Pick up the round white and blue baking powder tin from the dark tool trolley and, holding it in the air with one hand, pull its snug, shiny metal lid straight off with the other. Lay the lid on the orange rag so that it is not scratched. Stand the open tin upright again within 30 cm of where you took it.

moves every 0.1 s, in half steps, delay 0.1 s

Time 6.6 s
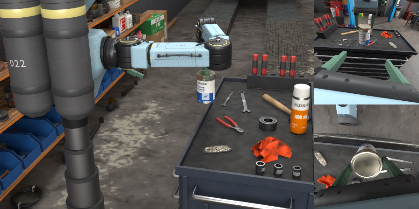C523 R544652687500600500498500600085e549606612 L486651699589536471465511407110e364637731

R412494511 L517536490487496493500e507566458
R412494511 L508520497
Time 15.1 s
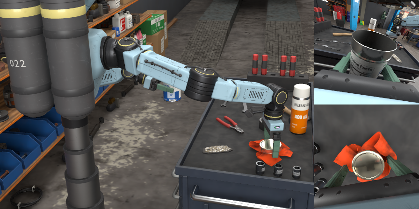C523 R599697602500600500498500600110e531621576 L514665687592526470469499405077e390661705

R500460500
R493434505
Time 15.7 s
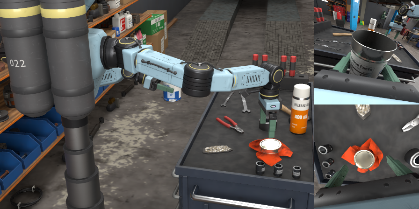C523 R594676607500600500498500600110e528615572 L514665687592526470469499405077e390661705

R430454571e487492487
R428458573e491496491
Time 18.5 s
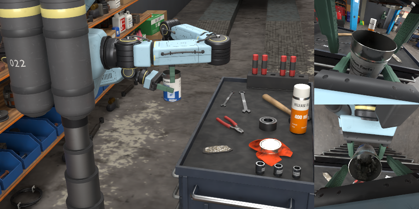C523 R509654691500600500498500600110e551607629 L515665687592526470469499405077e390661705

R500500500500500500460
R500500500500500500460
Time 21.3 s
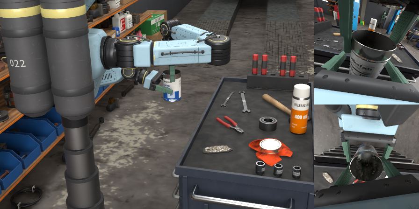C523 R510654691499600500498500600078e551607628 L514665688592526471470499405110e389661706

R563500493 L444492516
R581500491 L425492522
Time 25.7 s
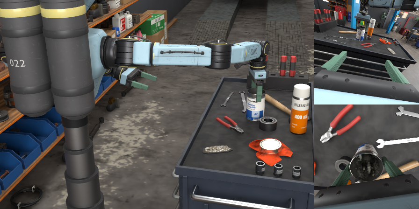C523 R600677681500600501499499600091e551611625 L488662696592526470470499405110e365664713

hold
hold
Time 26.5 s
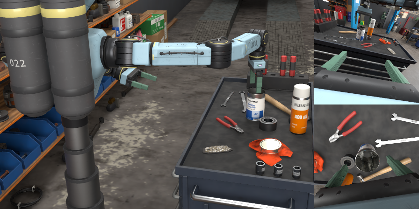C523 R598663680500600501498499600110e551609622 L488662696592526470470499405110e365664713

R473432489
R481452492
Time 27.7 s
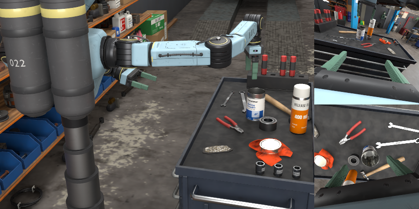C523 R593649678500600501498499600110e550606617 L488662696592526470470499405110e365664713

hold
hold
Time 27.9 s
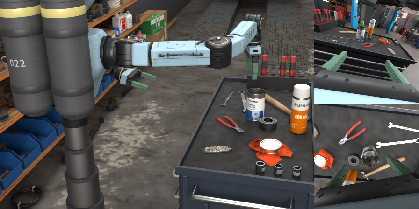C523 R593649678500600501498499600110e550606617 L488662696592526470470499405110e365664713

hold
hold
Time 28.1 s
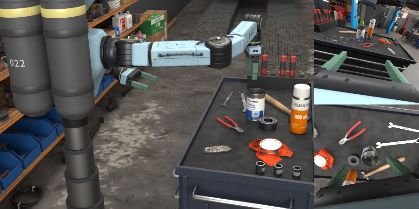C523 R593649678500600501498499600110e550606617 L488662696592526470470499405110e365664713

hold
hold
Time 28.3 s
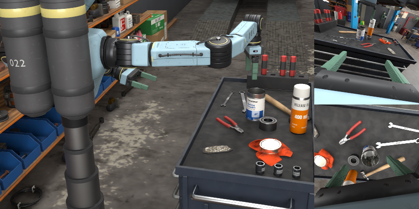C523 R593649678500600501498499600110e550606617 L488662696592526470470499405110e365664713

hold
hold
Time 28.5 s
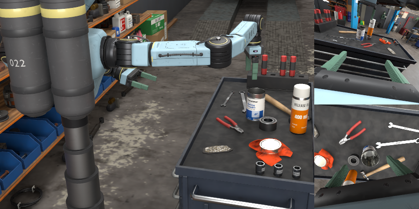C523 R593649678500600501498499600110e550606617 L488662696592526470470499405110e365664713

done
